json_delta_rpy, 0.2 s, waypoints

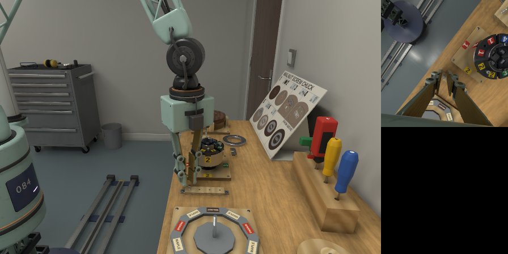R 694 -57 37, 0 0 -100, 87 50 0, 18. Camera 731 -645 432, -4 93 -38, 100 5 0

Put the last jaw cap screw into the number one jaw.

{"arm": {"position": {"x": 0.0, "y": 0.0, "z": -6.0}}}
